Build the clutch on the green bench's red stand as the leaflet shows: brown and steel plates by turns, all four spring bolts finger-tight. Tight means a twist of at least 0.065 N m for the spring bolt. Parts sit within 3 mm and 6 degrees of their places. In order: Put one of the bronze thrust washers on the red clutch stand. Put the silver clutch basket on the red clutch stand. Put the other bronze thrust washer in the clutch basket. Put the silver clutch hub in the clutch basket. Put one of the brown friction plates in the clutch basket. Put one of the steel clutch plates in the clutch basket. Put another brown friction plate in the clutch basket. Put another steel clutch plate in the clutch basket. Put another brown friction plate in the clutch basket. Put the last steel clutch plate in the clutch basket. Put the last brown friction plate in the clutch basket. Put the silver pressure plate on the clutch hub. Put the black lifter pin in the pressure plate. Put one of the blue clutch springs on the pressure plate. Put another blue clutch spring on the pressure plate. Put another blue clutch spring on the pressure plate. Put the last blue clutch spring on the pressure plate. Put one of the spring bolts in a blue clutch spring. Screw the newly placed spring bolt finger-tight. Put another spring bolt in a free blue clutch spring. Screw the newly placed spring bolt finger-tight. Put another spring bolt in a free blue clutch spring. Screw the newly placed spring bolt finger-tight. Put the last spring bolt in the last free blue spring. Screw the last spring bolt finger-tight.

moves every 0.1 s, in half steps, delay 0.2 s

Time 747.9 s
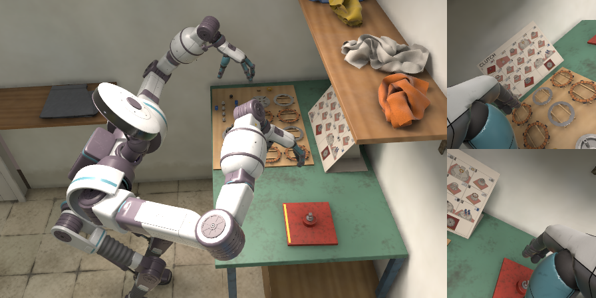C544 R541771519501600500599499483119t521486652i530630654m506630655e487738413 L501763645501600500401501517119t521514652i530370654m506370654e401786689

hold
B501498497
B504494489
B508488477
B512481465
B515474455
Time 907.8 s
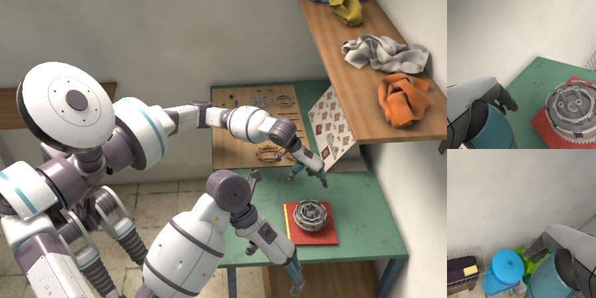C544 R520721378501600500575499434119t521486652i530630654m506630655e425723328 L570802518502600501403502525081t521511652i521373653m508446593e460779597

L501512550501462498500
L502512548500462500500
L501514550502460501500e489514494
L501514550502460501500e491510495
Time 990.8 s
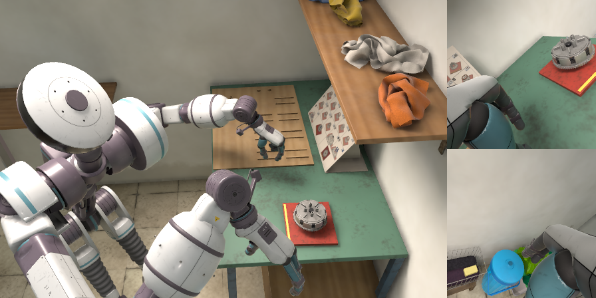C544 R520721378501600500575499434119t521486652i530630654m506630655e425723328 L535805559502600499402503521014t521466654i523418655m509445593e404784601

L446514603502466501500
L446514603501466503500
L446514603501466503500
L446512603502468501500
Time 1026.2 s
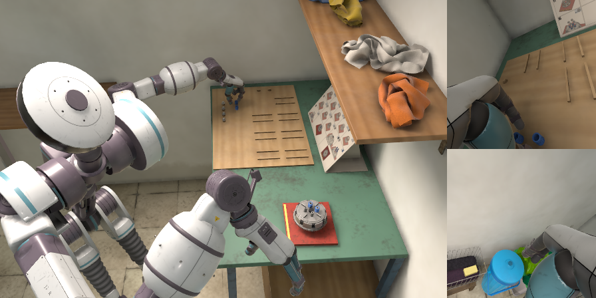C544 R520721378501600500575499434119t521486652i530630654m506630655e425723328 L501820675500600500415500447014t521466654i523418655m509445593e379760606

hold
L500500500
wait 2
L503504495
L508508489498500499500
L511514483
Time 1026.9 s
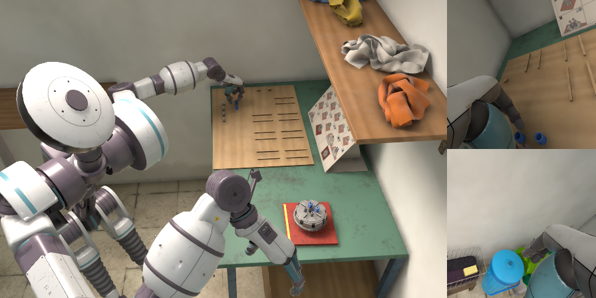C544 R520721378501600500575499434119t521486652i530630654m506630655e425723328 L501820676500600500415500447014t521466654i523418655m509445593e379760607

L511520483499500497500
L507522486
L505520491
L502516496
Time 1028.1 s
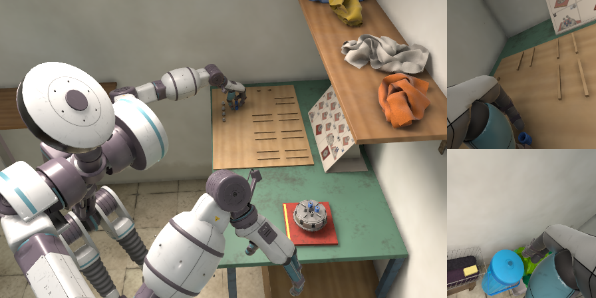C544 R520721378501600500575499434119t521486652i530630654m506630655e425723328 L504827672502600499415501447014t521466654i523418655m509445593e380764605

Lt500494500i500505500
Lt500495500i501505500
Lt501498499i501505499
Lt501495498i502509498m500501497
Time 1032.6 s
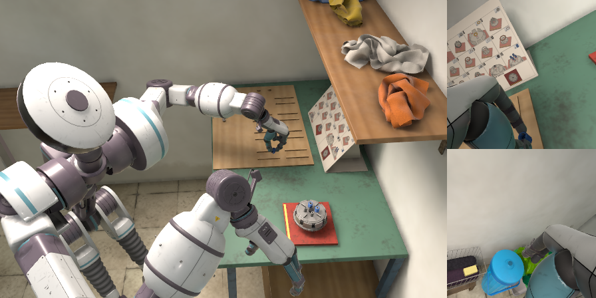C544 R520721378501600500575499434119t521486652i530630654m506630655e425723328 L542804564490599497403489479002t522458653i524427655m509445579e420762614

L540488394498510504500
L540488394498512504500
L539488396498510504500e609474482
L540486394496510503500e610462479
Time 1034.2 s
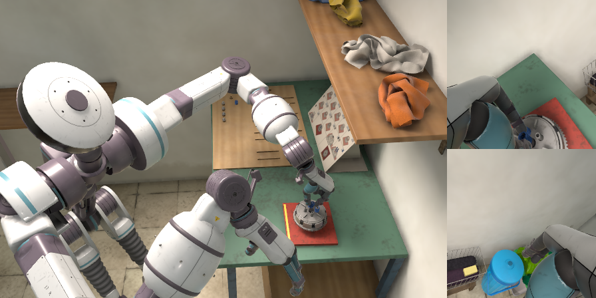C544 R520721378501600500575499434119t521486652i530630654m506630655e425723328 L570799486482598497402482501002t522458653i524427655m509445579e501725591

hold
hold
L499500502
Lt500492498i502510496m500499500
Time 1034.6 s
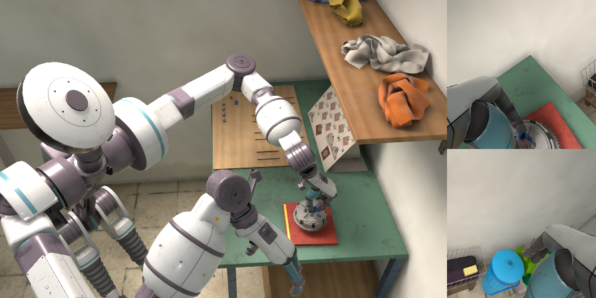C544 R520721378501600500575499434119t521486652i530630654m506630655e425723328 L571801483482598497402482501002t522458653i524427655m509445579e505721588

hold
hold
hold
L500502500
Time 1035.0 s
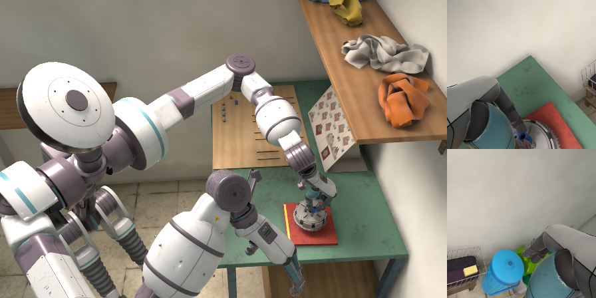C544 R520721378501600500575499434119t521486652i530630654m506630655e425723328 L571801483482598496402482501002t521459653i524428655m509444579e504721588

L500506500503500499500
L500510500504500497500
L500508500
L497506501
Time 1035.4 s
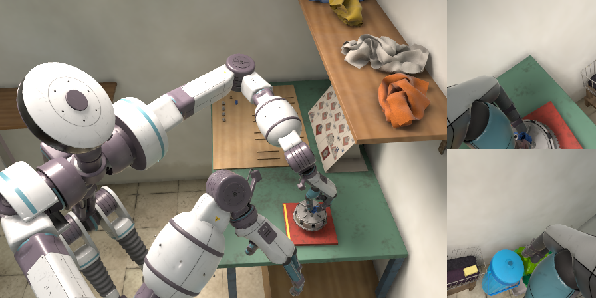C544 R520721378501600500575499434119t521486652i530630654m506630655e425723328 L571802483483598497401483500003t521459653i525428654m509444579e505721588

L496502500
L493502501501500498500
L494502499502500492500
L494504499501500485500t502491498i501509498
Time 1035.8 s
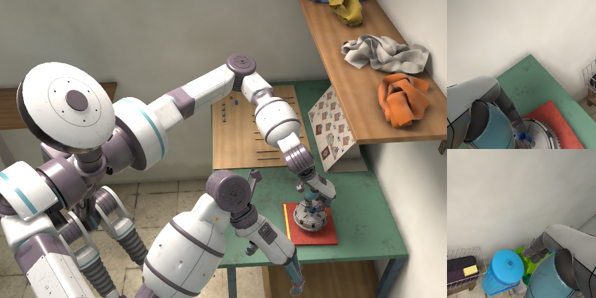C544 R520721378501600500575499434119t521486652i530630654m506630655e425723328 L571803483484599498401484500003t521459653i525428654m509444579e505721588

L491508500500500478500
L491510500499500472500
L493510501500500475500
L496510500
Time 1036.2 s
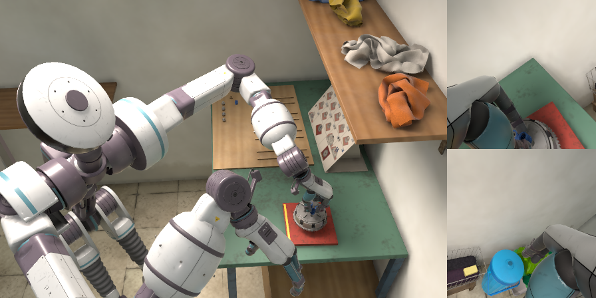C544 R520721378501600500575499434119t521486652i530630654m506630655e425723328 L570804483493600499400493500003t521459653i524427655m509444579e503723589

L500508500500500496500
hold
hold
hold
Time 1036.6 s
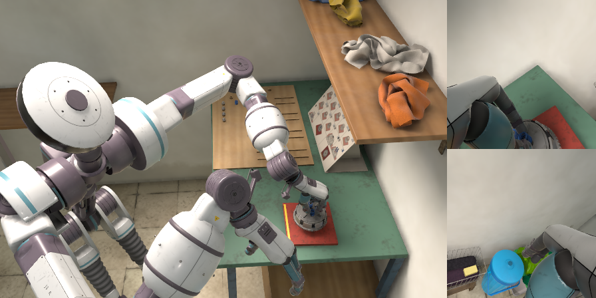C544 R520721378501600500575499434119t521486652i530630654m506630655e425723328 L569805483504600499400504500003t521459653i524428655m509444579e502725591

Lt501492498i501508497
Lt500497499i500503499
Lt500501500i500499500
hold
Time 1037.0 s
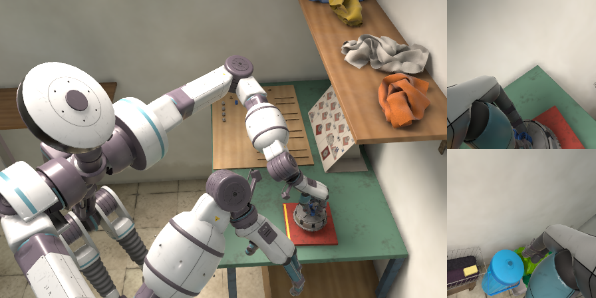C544 R520721378501600500575499434119t521486652i530630654m506630655e425723328 L569806483504600499400504500003t521459653i524428655m509444579e502725591

Lt500501500i500499500
Li500499500
Lt500502500i500498500
Lt500506500i499493500m500500502
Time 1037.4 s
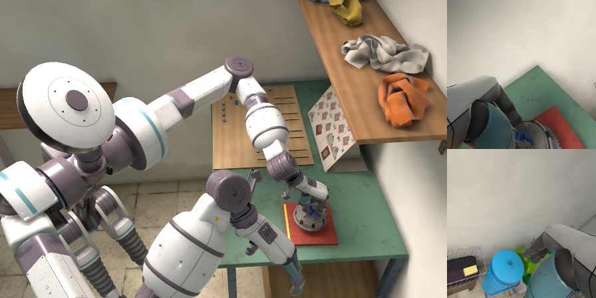C544 R520721378501600500575499434119t521486652i530630654m506630655e425723328 L570806483504600499400504500005t521461653i524426655m509444579e502725591

Lm500502505
Lt500503500m500502509
Lt501500500i500499500m500501505
Lt500499500m500500503
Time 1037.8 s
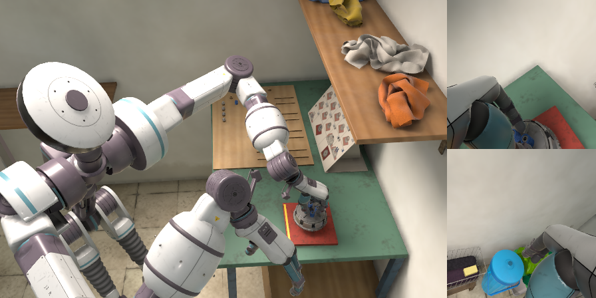C544 R520721378501600500575499434119t521486652i530630654m506630655e425723328 L570806483504600499400504500012t521465653i523420655m509444581e502725591

Lm500500503
hold
L500498500
L500492500m499500503
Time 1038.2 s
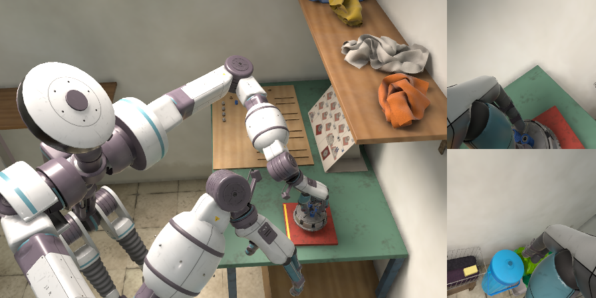C544 R520721378501600500575499434119t521486652i530630654m506630655e425723328 L570806483504600499400504500012t521465653i523419655m509446588e502725591

L500486500
L500478500m500500503
L500468500
L499458506e487508511
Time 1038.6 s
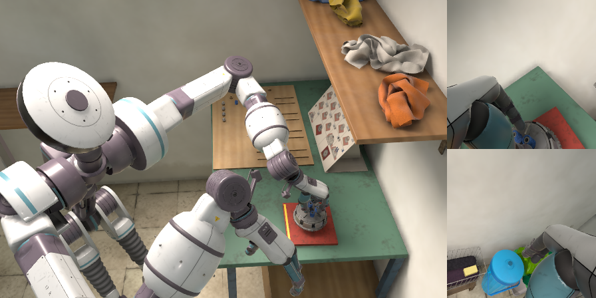C544 R520721378501600500575499434119t521486652i530630654m506630655e425723328 L570804483504600499400504500012t521465653i523419655m508446591e501725591

L500454513
L500468513
hold
hold
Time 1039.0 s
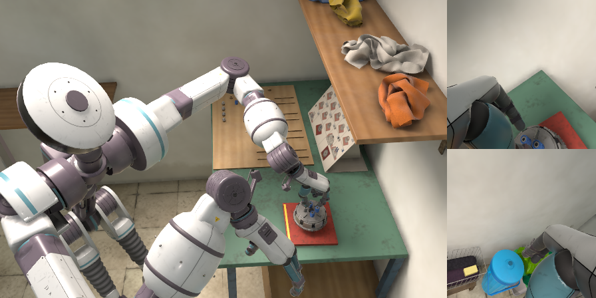C544 R520721378501600500575499434119t521486652i530630654m506630655e425724328 L569796485504600498400504500012t521465653i523419655m509446592e498727593

hold
hold
hold
L496500512t500501500i499499500
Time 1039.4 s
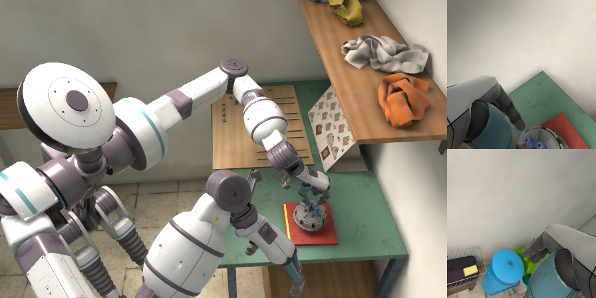C544 R520721378501600500575499434119t521486652i530630654m506630655e425723328 L570795485504600499400504500012t521465653i523419655m509446592e498728594

L491502525
L486506544
L479508561500498500500
L472512580500496500500
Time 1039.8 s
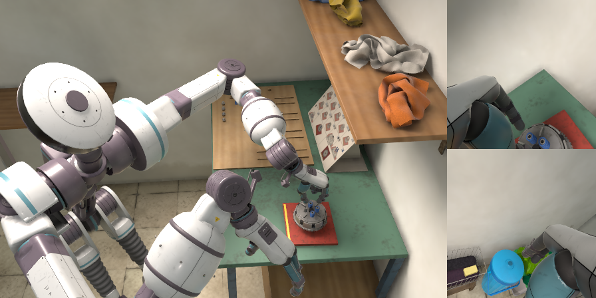C544 R520721378501600500575499434119t521486652i530630654m506630655e425723328 L568795488504600499400504500013t521466653i523418655m509446592e495730596

L467512593499494502500
L464514603499492502500
L464514608502492501500e379556541
L462514607502492501500e383540533
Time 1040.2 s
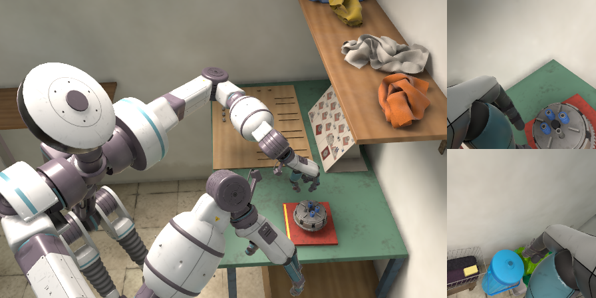C544 R520721378501600500575499434119t521486652i530630654m506630655e425724328 L563797505504600498400504497013t521466653i523418655m509446592e478745605

L463514605502492501500e383532529
L465516606502490501500e386528524
L465512606502490501500e389522518
L464514608501490503500e393514514
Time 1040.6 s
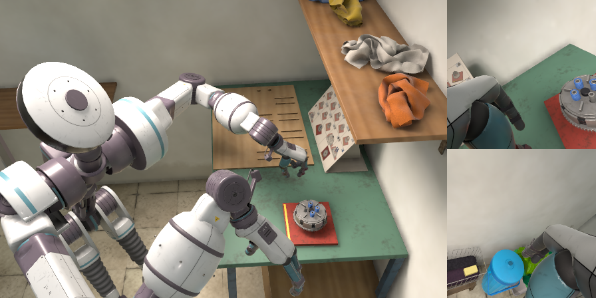C544 R520721378501600500575499434119t521486652i530630654m506630655e425723328 L555800527504600499400504492013t521466653i523418655m509446592e453755612

L465514606499490502500e392510511
L465514606500490500500e398506505
L463512605502490501500e403500503
L462512607502488501500e410496500
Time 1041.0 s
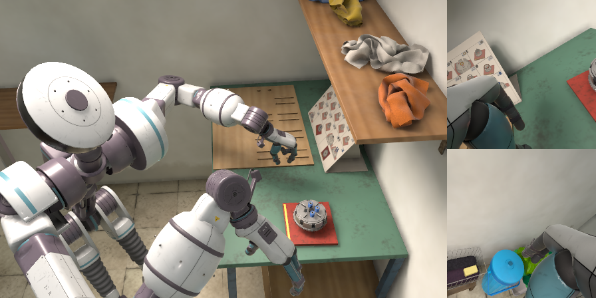C544 R520721378501600500575499434119t521486652i530630654m506630655e425723328 L547803551503600499401503484013t521466653i523418655m509446592e425759615

L462514607502488501500e413494497
L463514605499488502500e419492496
L465512606500488500500
L465514606502488501500
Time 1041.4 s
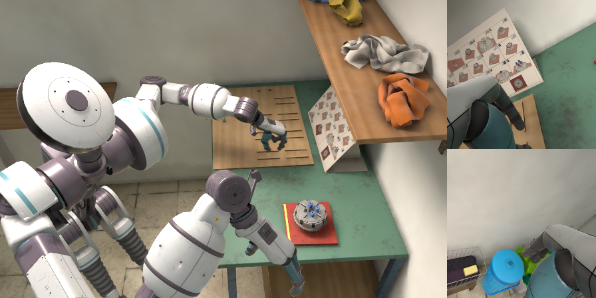C544 R520721378501600500575499434119t521486652i530630654m506630655e425723328 L540806573503600499403502476013t521466653i523418655m509446592e407757614

L465514606502490501500
L463514605499490502500
L462514607500488500500e444486491
L462512607502488501500e454480494
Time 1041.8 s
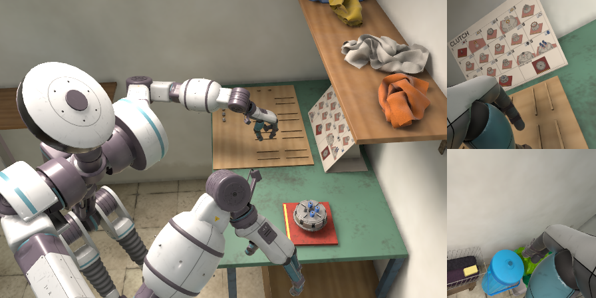C544 R520721378501600500575499434119t521486652i530630654m506630655e425723328 L534808591502600499405502470013t521466653i523418655m509446592e397756613

L465512606502490501500
L465514606500490500500
L465514606500488500500
L462512607502488501500
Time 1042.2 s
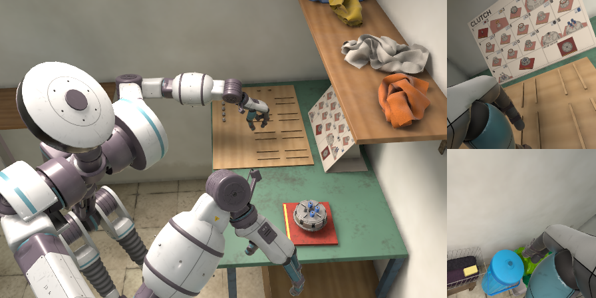C544 R520721378501600500575499434119t521486652i530630654m506630655e425723328 L525811616502600499408501462013t521466653i523418655m509446592e385753611

L463512605502490501500
L463514605502490501500
L463512605500492500500
L463512605500492500500
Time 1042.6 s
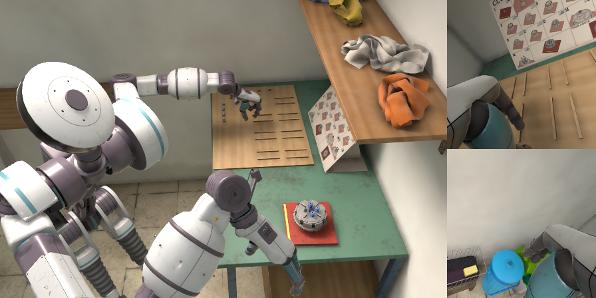C544 R520721378501600500575499434119t521486652i530630654m506630655e425723328 L519814635501600499410501456013t521466653i523418655m509446592e381751610

L465512606502492501500
L464514603502492501500
L465512601502492501500
L466512595
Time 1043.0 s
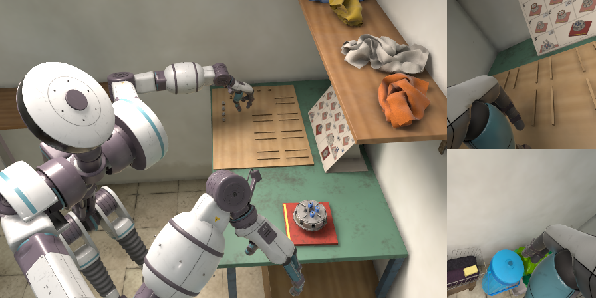C544 R520721378501600500575499434119t521486652i530630654m506630655e425723328 L512816657500600499413500451013t521466653i523418655m509446592e379749610

L472510587502496501500
L473510576
L477508565
L482506552
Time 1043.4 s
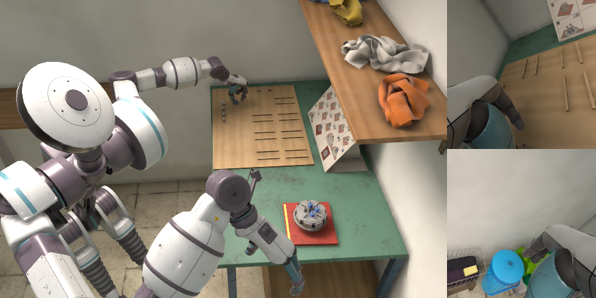C544 R520721378501600500575499434119t521486652i530630654m506630655e425723328 L505819676500600499415500448013t521466653i523418655m509446592e381748611

L488504541501500498500
L490504528
L492502519
L497500510
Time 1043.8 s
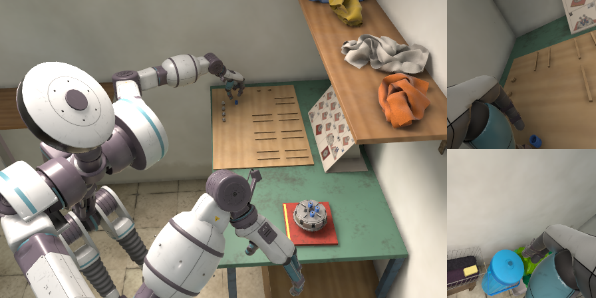C544 R520721378501600500575499434119t521486652i530630654m506630655e425723328 L502820686500600499415500447013t521466653i523418655m509446592e384749612

hold
hold
hold
hold
L504504493
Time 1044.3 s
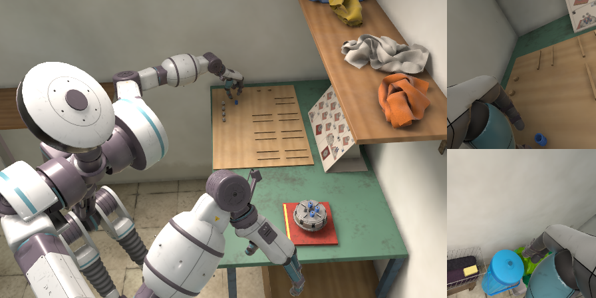C544 R520721378501600500575499434119t521486652i530630654m506630655e425723328 L501820688500600500415500447013t521466653i523418655m509446592e385749612

L507510488
L508516484
L507518483
L507520486
L505522491
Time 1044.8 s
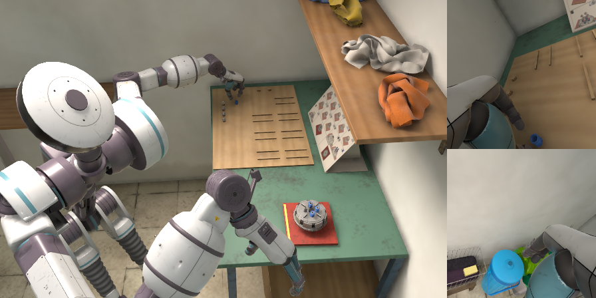C544 R520721378501600500575499434119t521486652i530630654m506630655e425723328 L502822686500600500415500447013t521466653i523418655m509446593e385750612

L503518495
L501514498
L500510500
hold
